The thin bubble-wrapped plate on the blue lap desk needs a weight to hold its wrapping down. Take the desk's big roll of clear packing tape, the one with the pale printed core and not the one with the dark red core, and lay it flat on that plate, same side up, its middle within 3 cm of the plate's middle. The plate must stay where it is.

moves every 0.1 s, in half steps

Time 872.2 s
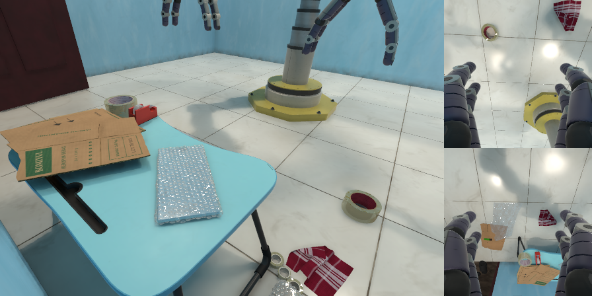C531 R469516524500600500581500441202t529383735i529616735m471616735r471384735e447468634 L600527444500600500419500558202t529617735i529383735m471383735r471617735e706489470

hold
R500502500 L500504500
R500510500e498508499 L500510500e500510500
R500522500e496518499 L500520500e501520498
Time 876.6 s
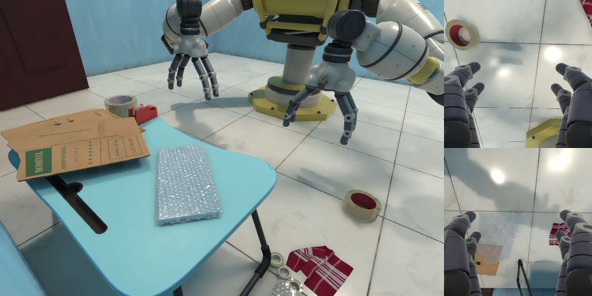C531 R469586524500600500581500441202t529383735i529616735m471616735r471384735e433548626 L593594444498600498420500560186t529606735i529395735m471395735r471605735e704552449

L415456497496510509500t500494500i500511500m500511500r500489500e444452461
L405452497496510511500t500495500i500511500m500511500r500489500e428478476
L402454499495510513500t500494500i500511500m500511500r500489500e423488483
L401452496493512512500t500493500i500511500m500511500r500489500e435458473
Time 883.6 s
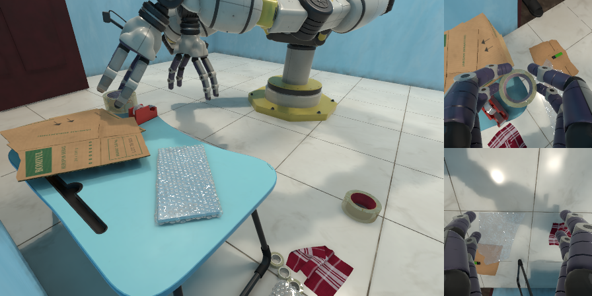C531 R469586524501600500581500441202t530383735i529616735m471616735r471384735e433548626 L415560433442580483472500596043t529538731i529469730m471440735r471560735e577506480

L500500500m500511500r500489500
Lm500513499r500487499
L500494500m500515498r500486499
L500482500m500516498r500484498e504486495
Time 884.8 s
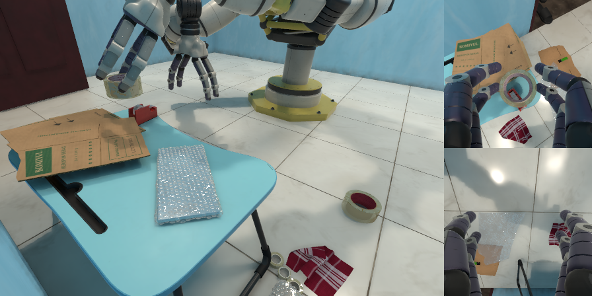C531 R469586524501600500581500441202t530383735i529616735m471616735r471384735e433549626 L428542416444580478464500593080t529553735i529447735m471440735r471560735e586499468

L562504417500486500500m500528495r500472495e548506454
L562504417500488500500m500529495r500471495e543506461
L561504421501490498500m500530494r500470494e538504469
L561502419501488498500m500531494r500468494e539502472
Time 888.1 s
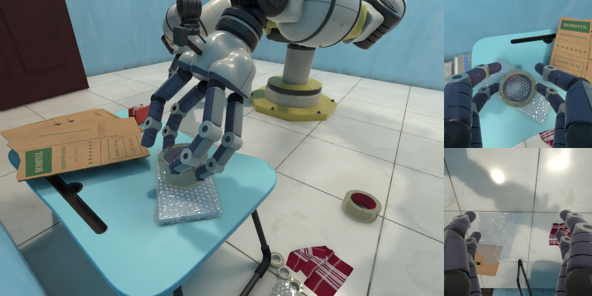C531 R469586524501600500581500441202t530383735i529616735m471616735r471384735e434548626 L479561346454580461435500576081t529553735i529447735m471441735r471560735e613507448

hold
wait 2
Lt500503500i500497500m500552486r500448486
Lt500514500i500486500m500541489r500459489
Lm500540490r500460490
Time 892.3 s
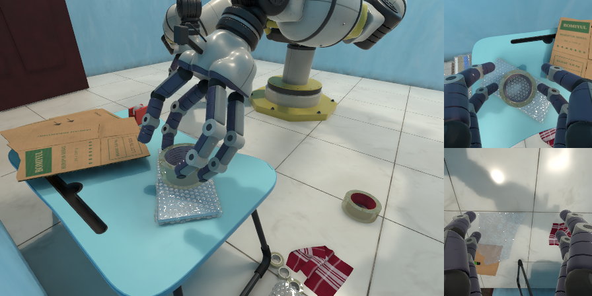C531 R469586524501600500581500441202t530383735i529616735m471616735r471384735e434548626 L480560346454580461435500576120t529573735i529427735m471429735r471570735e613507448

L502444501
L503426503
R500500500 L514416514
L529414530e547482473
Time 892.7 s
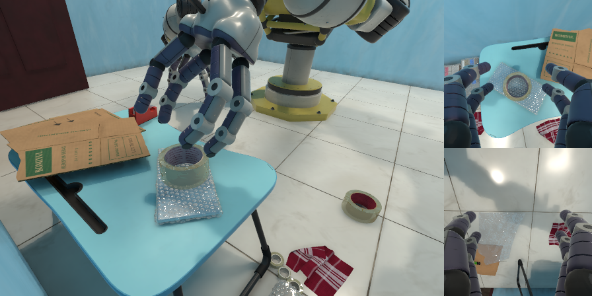C531 R469586524501600500581500441202t529383735i529616735m471616735r471384735e434548626 L482543348454579460435500576134t529580735i529420735m471420734r471580734e615502446

L542426542e567496466
L544444547e563504471
L537470538e546506481
L527482525
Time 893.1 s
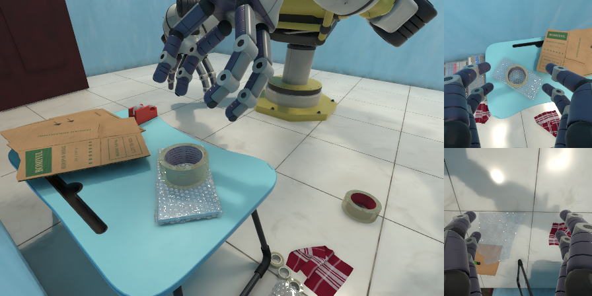C531 R469586524501600500581499441202t530383735i529616735m471616735r471384735e433548626 L490532357454579459434501575134t529580735i529420735m471420734r471580734e630504439

L516488515
L506494507
hold
hold
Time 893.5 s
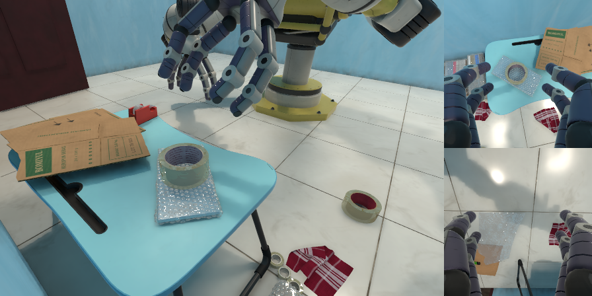C531 R469586524501600500581500441202t530383735i529616735m471616735r471384735e434548626 L492531358454580461435500576134t529580735i529420735m471420734r471580734e632504438

hold
hold
hold
hold
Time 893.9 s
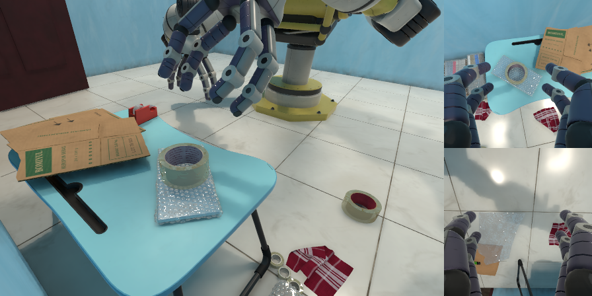C531 R469586524501600500581500441202t530383735i529616735m471616735r471384735e434548626 L492531358454580461435500576134t529580735i529420735m471420734r471580734e631503438

hold
hold
hold
hold
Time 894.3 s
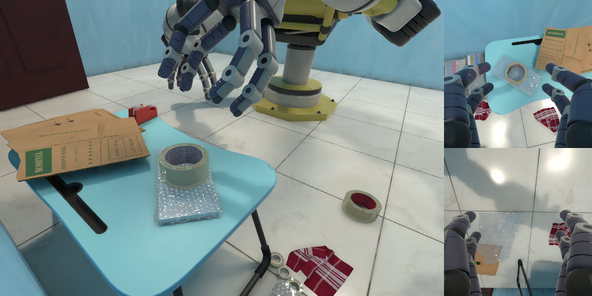C531 R469586524501600500581500441202t529383735i529616735m471616735r471384735e434548626 L492531358454580461435500576134t529580735i529420735m471420734r471580734e631503438

done
